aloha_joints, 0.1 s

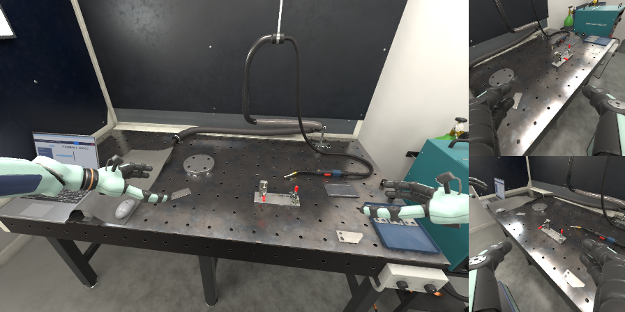R joints 33 1 -1 113 34 69 -39, 544 -352 349, 60 63 -50, 70 -71 -7, 131, tips 0 -78 177, 15 76 179, -15 76 179. L joints 29 3 -3 115 38 59 -43, 565 353 313, 62 -56 -55, -70 -71 -6, 131, tips 0 78 177, 15 -76 178, -15 -76 178. Torso joints 530. Camera 58 11 786, 83 11 -55, 13 -99 0
[0.504, 0.057, -0.052, 2.008, 0.658, 1.022, -0.746, 0.86, 0.000, 0.078, 0.177, 0.015, -0.076, 0.178, -0.015, -0.076, 0.178, 0.572, 0.017, -0.023, 1.974, 0.589, 1.212, -0.675, 0.86, 0.000, -0.078, 0.177, 0.015, 0.076, 0.179, -0.015, 0.076, 0.179, 0.530]

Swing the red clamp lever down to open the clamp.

[0.465, 0.116, -0.031, 1.944, 0.598, 0.907, -0.737, 0.77, 0.000, 0.072, 0.177, 0.015, -0.066, 0.178, -0.015, -0.066, 0.178, 0.532, 0.056, 0.006, 1.945, 0.558, 1.125, -0.562, 0.77, 0.000, -0.072, 0.176, 0.015, 0.066, 0.178, -0.015, 0.066, 0.178, 0.530]
